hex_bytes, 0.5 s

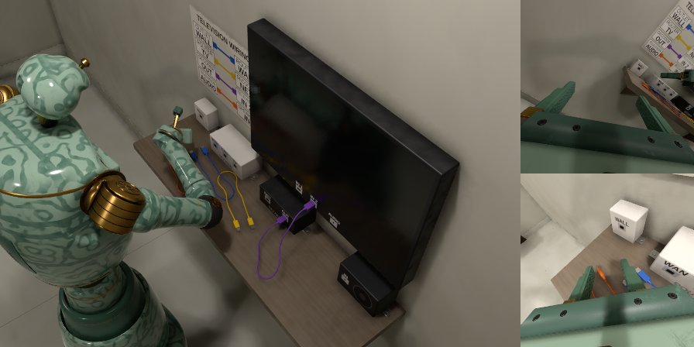R -287 1273 1301, 2 63 78, 100 0 -3, 48. L -695 1371 1306, 77 7 64, 61 -38 -69, 110. Base. Camera 2169, -1 75 66, 100 1 0

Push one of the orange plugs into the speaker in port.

7376E9A249B482D68690D800800800800800800000800800800
